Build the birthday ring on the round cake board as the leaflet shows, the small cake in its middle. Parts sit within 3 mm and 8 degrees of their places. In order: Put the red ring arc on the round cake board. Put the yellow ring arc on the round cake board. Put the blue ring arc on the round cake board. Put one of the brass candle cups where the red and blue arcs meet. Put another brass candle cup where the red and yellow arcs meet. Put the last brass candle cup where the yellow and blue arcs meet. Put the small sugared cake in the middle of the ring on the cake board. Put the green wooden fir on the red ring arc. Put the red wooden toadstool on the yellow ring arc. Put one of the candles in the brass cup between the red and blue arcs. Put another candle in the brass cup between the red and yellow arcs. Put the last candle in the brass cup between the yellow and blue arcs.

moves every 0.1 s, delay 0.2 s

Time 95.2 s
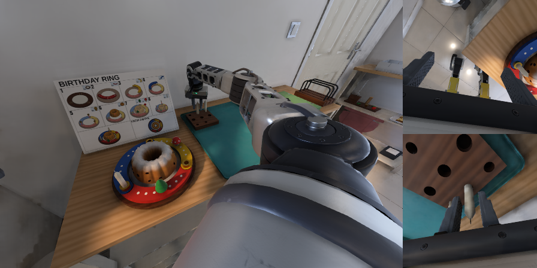C540 R496596419503598519401500516022e534540348 L402554270500600500558500581110e397514200 E446540

R500500500500500500494
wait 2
R500487500500500500504
R499474497
R498470482e522485499
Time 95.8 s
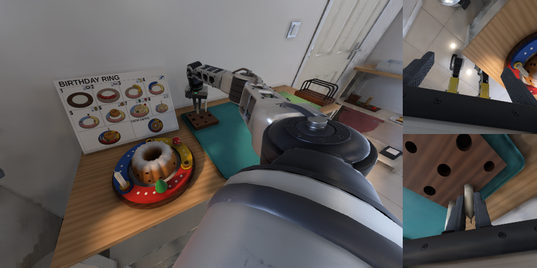C540 R496594419503598519401500516014e534539348 L402554270500600500558500581110e397514200 E446540

R497474466e534487497
R497482454e537495494
R496490447
R496496445
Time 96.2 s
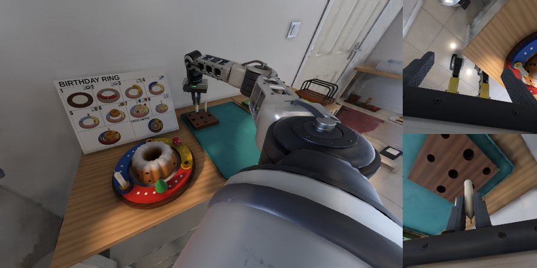C540 R495582404503598520401500516014e546535347 L402554270500600500558500581110e397514200 E446540

R495498444
R495499444
R495499444
R495500444
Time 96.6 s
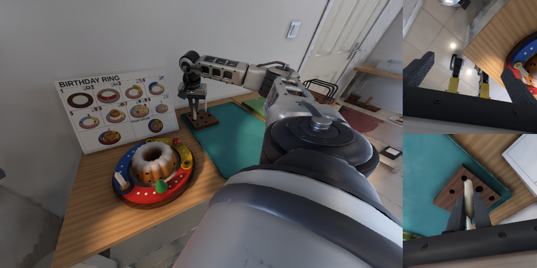C540 R493581380503598520401500516014e557534344 L402554270500600500558500581110e397514200 E446540

R495500444
R495499445
R495499445
R495500445
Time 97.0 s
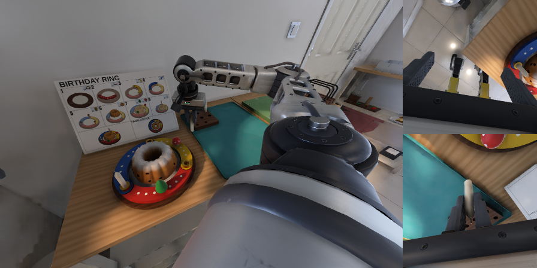C540 R491581359503598520401500516014e561534342 L402554270500600500558500581110e397514200 E446540

R495502447
R495503449e483501506
R495505453e481500507
R496507463
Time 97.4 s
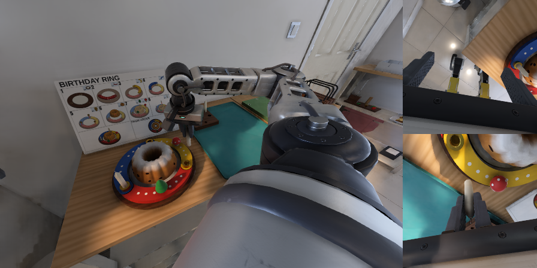C540 R489581337503598520401500516014e557535344 L402554270500600500558500581110e397514200 E446540

R497509475
R499507487
hold
hold
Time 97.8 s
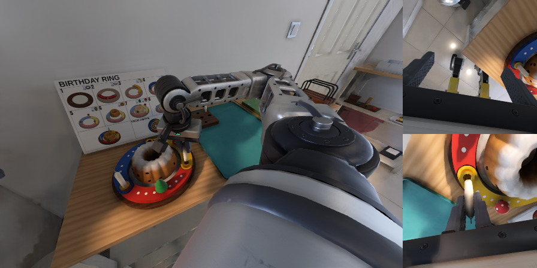C540 R488584325503598520401500516014e551535346 L402554270500600500558500581110e397514200 E446540

hold
R500501500
R500503500
R500505500
R500505501
R500505500
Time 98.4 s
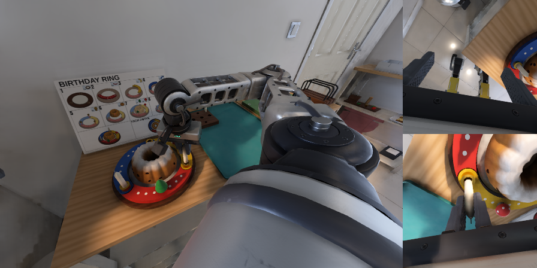C540 R488585325503598519401500516014e551536346 L402554270500600500558500581110e397514200 E446540

R500505500
R500505500
R500506500
R500506500
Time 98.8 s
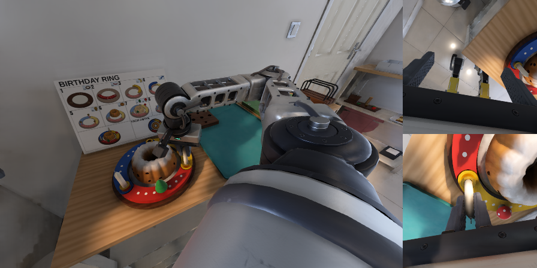C540 R488587325503598519401500516014e551536346 L402554270500600500558500581110e397514200 E446540

R500505500
R500505500
R500505500
R500504500
